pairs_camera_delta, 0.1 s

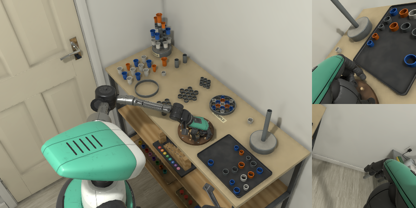R 276 415 1153, 8 70 71, 97 -22 11, 96, tips 15 -12 123, 21 106 124, 4 106 125, -13 107 122, -28 104 102. L 217 164 1683, 11 70 71, -99 16 0, 25, tips 15 -19 124, 15 -74 126, 6 -44 74, -10 -41 65, -21 -39 58. Base. Camera 1395, -8 -70 -71

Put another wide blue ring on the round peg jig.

R: position x=+0 y=+0 z=+0 | L: position x=+15 y=+33 z=-33 rotation rx=+0.8 ry=+6.9 rz=+7.2 grip=+1 thumb thumb_x=+0 thumb_y=+0 thumb_z=+0 index index_x=+0 index_y=+1 index_z=+0 middle middle_x=+0 middle_y=+0 middle_z=+0 ring ring_x=+0 ring_y=+0 ring_z=+0 little little_x=+0 little_y=+0 little_z=+1 | base forward=+0 left=+0 turn_left=+0.0
